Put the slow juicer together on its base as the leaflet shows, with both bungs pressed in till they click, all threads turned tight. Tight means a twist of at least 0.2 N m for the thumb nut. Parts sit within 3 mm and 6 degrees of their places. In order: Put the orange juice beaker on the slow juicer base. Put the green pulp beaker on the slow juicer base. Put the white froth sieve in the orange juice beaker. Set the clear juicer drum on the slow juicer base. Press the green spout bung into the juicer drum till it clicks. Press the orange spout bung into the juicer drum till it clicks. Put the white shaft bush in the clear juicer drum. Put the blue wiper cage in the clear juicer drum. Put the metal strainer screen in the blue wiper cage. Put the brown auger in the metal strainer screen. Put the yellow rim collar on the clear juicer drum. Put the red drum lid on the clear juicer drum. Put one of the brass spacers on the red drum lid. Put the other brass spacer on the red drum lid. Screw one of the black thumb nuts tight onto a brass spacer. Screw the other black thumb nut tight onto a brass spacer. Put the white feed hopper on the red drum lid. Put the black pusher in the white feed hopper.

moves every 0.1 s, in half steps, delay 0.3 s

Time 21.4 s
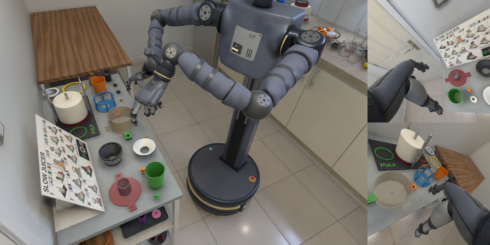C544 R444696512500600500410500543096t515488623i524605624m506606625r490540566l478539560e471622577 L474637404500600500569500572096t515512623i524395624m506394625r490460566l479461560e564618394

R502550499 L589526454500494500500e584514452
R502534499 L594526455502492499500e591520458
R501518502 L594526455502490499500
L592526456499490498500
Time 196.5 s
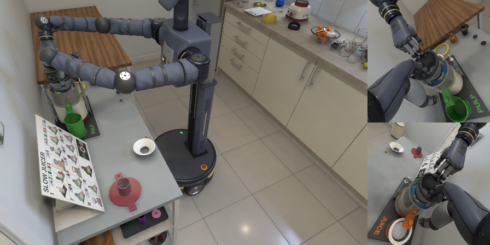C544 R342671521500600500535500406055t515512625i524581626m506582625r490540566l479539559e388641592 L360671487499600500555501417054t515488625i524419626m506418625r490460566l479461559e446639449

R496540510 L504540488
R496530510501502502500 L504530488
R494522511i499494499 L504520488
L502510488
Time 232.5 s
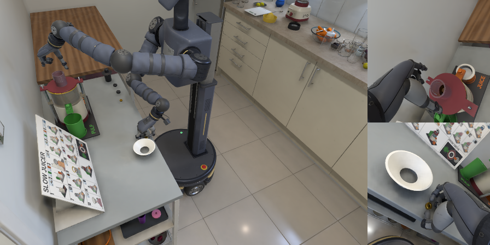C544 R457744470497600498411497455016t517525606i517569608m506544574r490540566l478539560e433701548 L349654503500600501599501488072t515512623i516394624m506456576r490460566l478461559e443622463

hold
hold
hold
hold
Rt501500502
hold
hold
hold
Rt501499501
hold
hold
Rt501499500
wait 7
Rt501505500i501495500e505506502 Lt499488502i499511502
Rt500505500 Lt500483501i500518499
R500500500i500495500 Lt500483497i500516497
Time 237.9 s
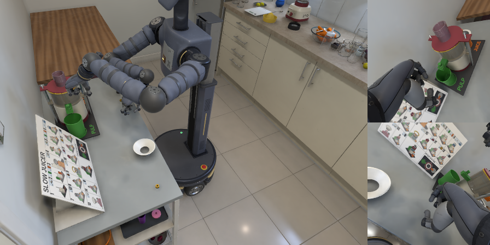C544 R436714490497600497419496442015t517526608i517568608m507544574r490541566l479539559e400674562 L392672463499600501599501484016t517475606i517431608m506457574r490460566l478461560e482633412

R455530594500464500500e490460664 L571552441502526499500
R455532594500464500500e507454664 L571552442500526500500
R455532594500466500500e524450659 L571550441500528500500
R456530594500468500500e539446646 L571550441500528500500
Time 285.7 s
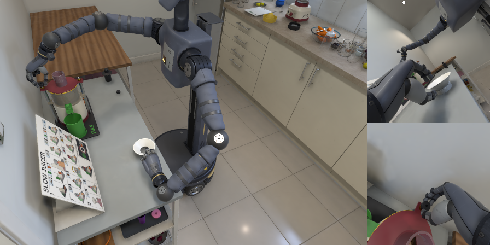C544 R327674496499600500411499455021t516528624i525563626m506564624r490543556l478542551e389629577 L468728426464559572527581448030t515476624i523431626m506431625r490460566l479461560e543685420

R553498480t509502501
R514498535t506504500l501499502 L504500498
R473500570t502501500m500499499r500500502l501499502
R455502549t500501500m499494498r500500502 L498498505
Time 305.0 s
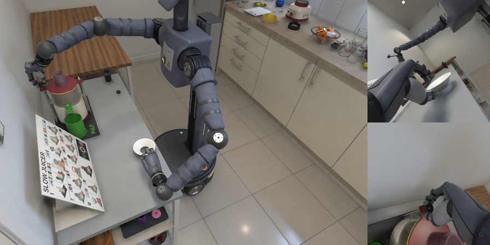C544 R329675492500600500407500537014t505531623i523556624m506565625r490541557l478541551e396627552 L468727427464559572527581447030t515476624i523431626m506431625r490460566l479461560e543685420

Rt522530488
hold
R503498507502504499500t523530487r500501500
hold
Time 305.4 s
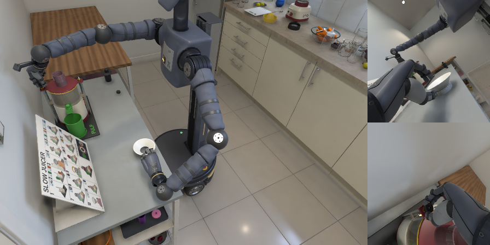C544 R329675492499600499418500557014t505532623i524555624m504565625r490542556l478542551e402629541 L468728427464559572527581448030t515476624i523431626m506431625r490460566l479461560e543685420

Rt524530486
R502498504500500500500
hold
Rt523530487i497490496
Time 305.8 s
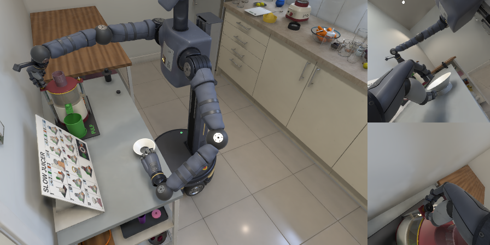C544 R329675492499600500418499557014t506532623i524556624m504565625r490543556l478542551e403630540 L468727427464559572527581448030t515476624i523431626m506431625r490460566l479461560e543685420

hold
R501500502500500500500
hold
hold
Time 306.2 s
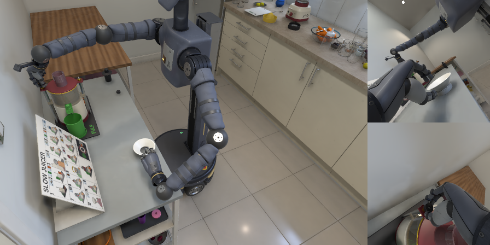C544 R329675492499600500417499556014t507532623i524556624m504565625r490543556l478542551e403630540 L468727427464559572527581447030t515476624i523431626m506431625r490460566l479461560e543685420

hold
R501498502500502500500t519529488m501480490
R502498504499494498500t511514496i498495498m501490496
R501498508499482498500t500499500i500501500m500500501
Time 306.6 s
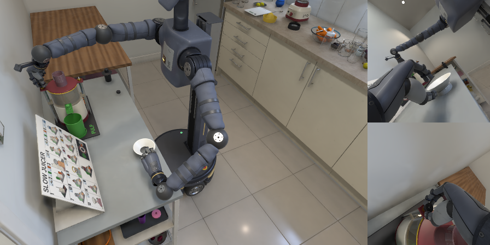C544 R329675492499600500417499555014t508532623i524556624m504565625r490543556l478542551e402630541 L468727427464559572527581447030t515476624i523431626m506431625r490460566l479461560e543685420

R503498507499474498500t500498500i500502500m500501500
R503500507499466498500t500498500i500503500m499503500
R502500506500446500500t500497500i500503500m500504499
R502500506500426500500t502493500i500509500m501507499r500499502l500499502
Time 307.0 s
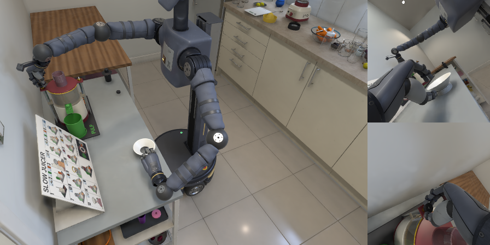C544 R329675492500600500410500544018t507529623i524558624m504566626r490543556l478542551e398628549 L468727427464559572527581448030t515476624i523431626m506431625r490460566l479461560e543685420

R502500506499416498500t505495501i500510501m502505500r500497504l500499503e474496593
R503500503499412498500t506497501i499511501m502500500r500497505l501498506
R504498498500412500500i499504501r500499506l500499504
R503500497498418501500t503500501i499500500r500500504
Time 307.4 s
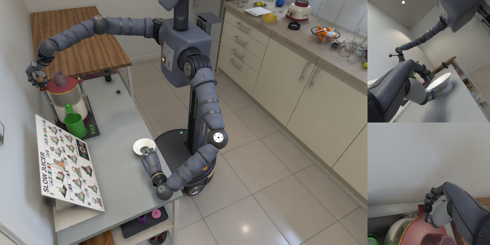C544 R330675493500600500400500496031t509524623i525566624m504573625r490542558l478541552e391627567 L468727427464559572527581447030t515476624i523431626m506431625r490460566l479461560e543685420

R499500498498448501500i500498500r500501503l500500502
Rr500500502
Rr500500502
Rl501500501
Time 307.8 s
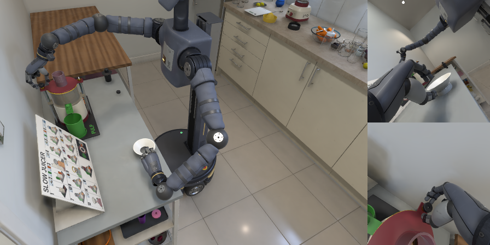C544 R330675493500600500417500444032t514523624i524570625m506570625r490540564l478540557e389631577 L468727427464559572527581447030t515476624i523431626m506431625r490460566l479461560e543685420

Rr500500501
Rl500500501
R501500502
R501500502l500499501
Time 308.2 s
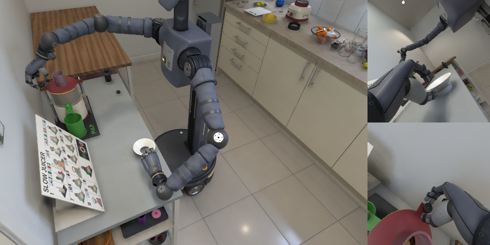C544 R330675493500600500418500443032t514523625i524570625m506570625r490540566l479540558e389631577 L468727427464559572527581447030t515476624i523431626m506431625r490460566l479461560e543685420

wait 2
Rt501506500i500495500m501495500
hold
Rt501506500i500495500m500495500
Rt500505500i500495500m500499500
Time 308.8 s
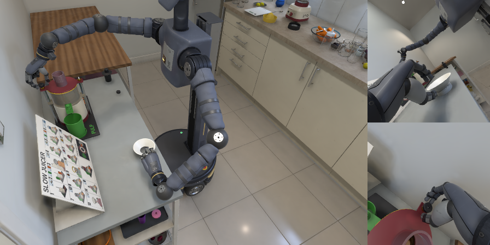C544 R330675493500600500418500443032t514524625i524570625m506570625r490540566l478539559e389631578 L468727427464559572527581447030t515476624i523431626m506431625r490460566l479461560e543685420

Rt500500499i500495500
Ri500495500
Rt500508498i499497499m500496499
Rt502520494i498493497m499491496r500500498l501501498
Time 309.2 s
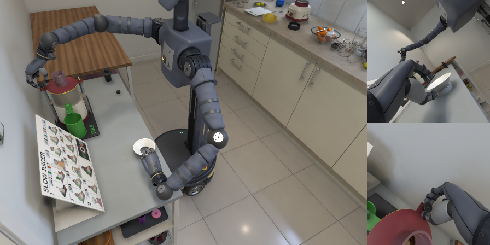C544 R330675493500600500418500443021t515529625i524563626m506567626r490540566l478539559e389631578 L468727427464559572527581447030t515476624i523431626m506431625r490460566l479461560e543685420

Rt502521494i498493497m499490496r500500497
Rt503523493i499491497m499489496l501501497
R498500501500512500500t503525491i499489496m500488495r500500497e502486495
R498500501500534500500t503528489i498487495m500486494r500500497l500500498
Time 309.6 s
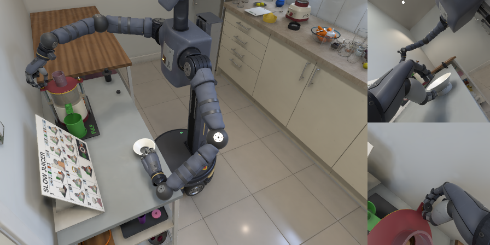C544 R330675493500600500418500443018t515531624i523562625m506566625r490540564l479540558e389631578 L468727427464559572527581447030t515476624i523431626m506431625r490460566l479461560e543685420

R498500501500548500500t504530488i497486495m500485494l500500498
R498498501500554500500t506531487m499484493r500500497l500500498
R496498502500554500500m499483493l500501498
R497500503500554500500t511532486r500501497l500501498
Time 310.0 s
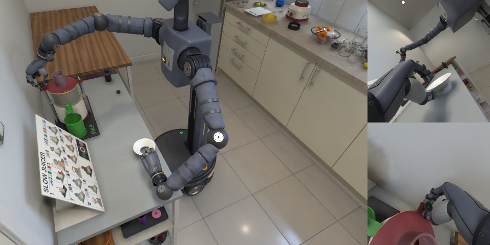C544 R330675493500600500408500462017t512531624i524560625m507566625r490540561l479540555e390628575 L468727427464559572527581447030t515476624i523431626m506431625r490460566l479461560e543685420

R496498506500556500500
R496498506502556499500t517532487m498482492r500501498l500501498
R496500510502556499500
R497500514502558499500t512530487i498492497m498480491r500501498 L499498503
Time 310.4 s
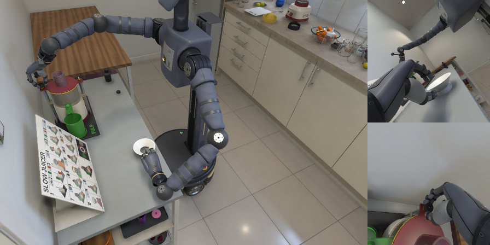C544 R330675492500600499400500501015t506532623i524557624m507567626r490541558l478541553e392627565 L468727427464559572527581448030t515476624i523431626m506431625r490460566l479461560e543685420

R495498515502558499500
R493498516502558499500 L500498504
R501498519502546499500t499524489i499493497m499480493r499501499
R511498515500522500500t496516492
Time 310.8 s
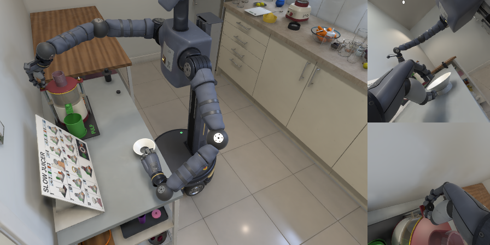C544 R329675490500600499408500540006t519539622i523553623m507567625r490542556l478542551e397628550 L468728426464559572527581448030t515476624i523431626m506431625r490460566l479461560e543685420

Ri498489495
R515498509t495513494i497487495m498485494 L507494506
Rm498485493
Ri498485494
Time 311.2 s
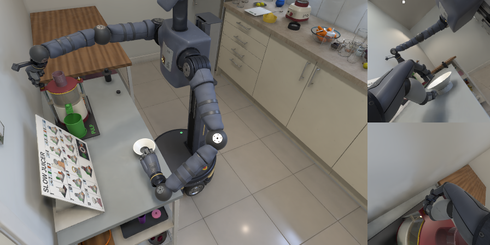C544 R328675492499600499418500558000t524551618i524557624m507561625r490543556l478542551e402630541 L467728426464559572527581448030t515476624i523431626m506431625r490460566l479461560e542685420

Rt494513493i498483493m498484492
hold
Ri497483494
R512502504
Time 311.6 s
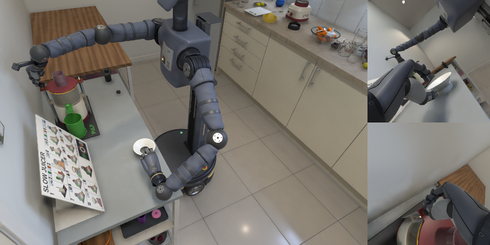C544 R328675492499600499419499558000t526552618i524559625m506561625r490543556l478542551e402630541 L467728427464559572527581448030t515476624i523431626m506431625r490460566l479461560e543685420

hold
Rt494514493
Rt496514493i497483493
R508502499t495509496i497486495m501489495r500500501
R503502497t491491502i499499498m501501498r500499502l500500502
R502502495t490472506i501512500m501514501r500498505l501497505
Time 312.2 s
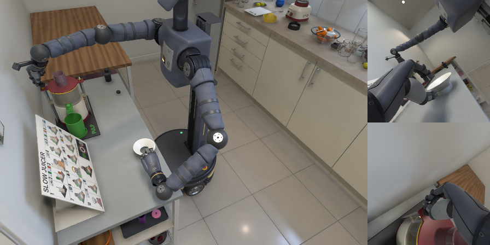C544 R328675493499600499419499558000t525552618i524559626m505559624r490543556l478542551e402630541 L467727427464559572527581447030t515476624i523431626m506431625r490460566l479461560e543685420

Rt490467506i501516500m501517501r500498509l501498504 L502500499
R507490495t489462506m501516502l500499503
R509476496501496497500t488462504m500507501l500500502
R512460502501490497500t485464501i499502500m500502500r500500502
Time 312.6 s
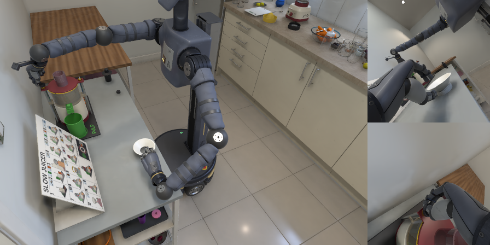C544 R327674493499600500419499559003t524547619i524564625m506565624r490541559l478540554e404631538 L468727427464559572527581447030t515476624i523431626m506431625r490460566l479461560e543685420

R506446510500484500500t495488499l501500502
R501448523499480498500t501506500
R503460538499476498500t504512501l500500502e460460597
R509470553500472500500t504511501l500500501
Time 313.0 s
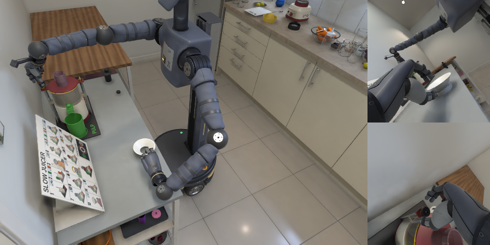C544 R329668493499600500416499555054t511507624i524575626m506576625r490540566l478540557e402626542 L468727427464559572526581448030t515476624i523431626m506431625r490460566l479461560e543685420

R514482566500468500500
R517496573499464498500l501499501
R518512575499462498500t500501500
R518520570499460498500
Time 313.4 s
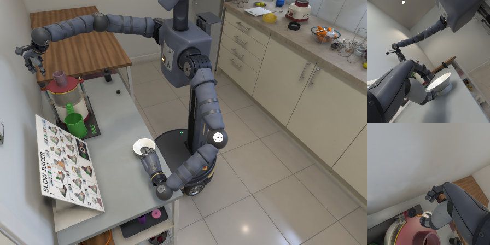C544 R330660502499600500408499538044t515517625i523575626m506576625r490540566l478540559e393619566 L468727427464559572527581448030t515476624i523431626m506431625r490460566l479461560e543685420

R519524566499460498500
R520526563500460500500e508512603
R520528559500460500500e513516594
R521530556501462497500e516524586
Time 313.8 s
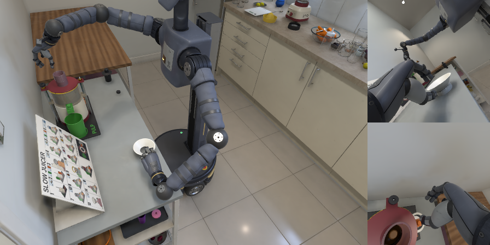C544 R333662518500600500400500510042t515518625i523575626m506576625r490540566l479539560e390622594 L468727427464559572527581447030t515476624i523431626m506431625r490460566l479461560e543685420

R522534554501462497500e520526580
R521534552500462500500e526522578
R524534547500462500500
R526534543499462498500
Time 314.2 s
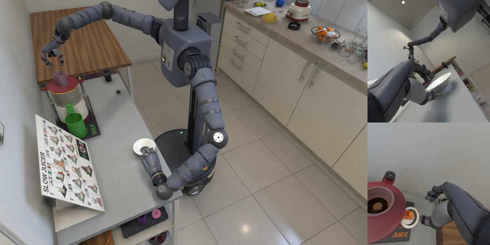C544 R338669531500600500402500480042t515518625i523575626m507576625r490540566l479539560e394626613 L468727427464559572527581447030t515476624i523431626m506431625r490460566l479461560e543685420

R529538540499460498500
R530540537500460500500
R533540532500462500500
R537540528500462500500
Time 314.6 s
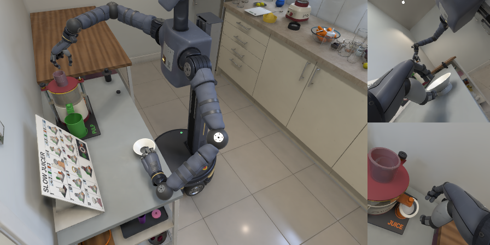C544 R343676541500600500412500453042t515518625i523575626m507576625r490540566l479539560e400631628 L468727427464559572527581447030t515476624i523431626m506431625r490460566l479461560e543685420

R540542523500462500500
R540544518499462498500
R543544515499462498500
R544544512500460500500
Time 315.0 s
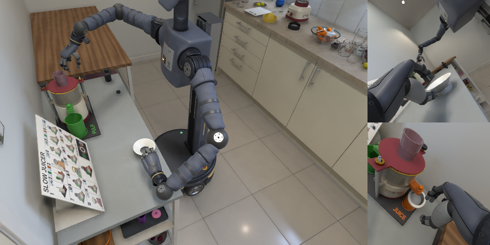C544 R351685548500600500430500429042t515518625i523575626m507576625r490540566l479539560e406636637 L468727427464559572527581447030t515476624i523431626m506431625r490460566l479461560e543685420

R546542507500460500500
R546542507500462500500
R548544506500462500500
R548544506500460500500e505502507
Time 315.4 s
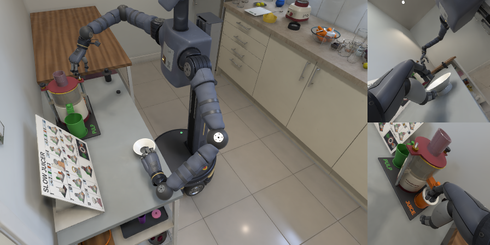C544 R360695551500600500454500411042t515518625i523575626m507576625r490540566l479539560e410640642 L468727427464559572527581447030t515476624i523431626m506431625r490460566l479461560e543685420

R551544507500460500500e506504504
R551544509500462500500
R554548515501462497500
R554548521502460499500
